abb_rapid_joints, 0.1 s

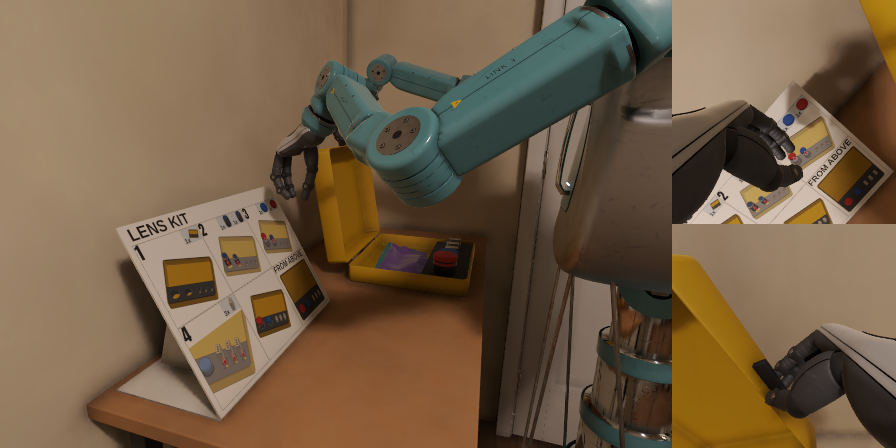R joints 76 3 -29 40 11 -65 -2, 733 -204 356, 17 -31 -94, 97 24 10, 10, tips 14 29 124, 23 53 126, 5 55 125. L joints 52 20 -39 88 21 -87 39, 591 171 271, 0 0 -100, -100 -8 0, 18, tips 15 -30 124, 21 -63 125, 4 -64 125. Torso joints 418. Base. Camera 65 790 407, 56 -80 -24, -82 -57 0
T_ROB_R: MoveAbsJ [76.2,3.4,-29.5,39.6,11.3,-65.1,-2.2], vmax, fine, tool0;
T_ROB_R: g_MoveTo 10.3;
T_ROB_R: Set_thumb [14.3,28.8,124.0];
T_ROB_R: Set_index [22.6,52.8,125.5];
T_ROB_R: Set_middle [4.9,55.5,124.7];
T_ROB_L: MoveAbsJ [52.1,20.3,-38.8,88.5,21.1,-87.3,39.2], vmax, fine, tool0;
T_ROB_L: g_MoveTo 18.1;
T_ROB_L: Set_thumb [15.0,-30.2,124.3];
T_ROB_L: Set_index [21.1,-62.9,125.1];
T_ROB_L: Set_middle [3.9,-63.7,125.2];
Set_torso [417.5];
Set_base [0.0,0.0,0.0];

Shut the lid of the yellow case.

T_ROB_R: MoveAbsJ [75.6,3.8,-29.4,40.8,11.4,-65.2,-2.3], vmax, fine, tool0;
T_ROB_R: g_MoveTo 0.0;
T_ROB_R: Set_thumb [17.9,57.5,113.5];
T_ROB_R: Set_index [19.1,33.3,116.2];
T_ROB_R: Set_middle [4.7,47.5,120.4];
T_ROB_L: Set_thumb [14.7,-29.6,123.8];
Set_base [-0.1,-0.3,0.0];
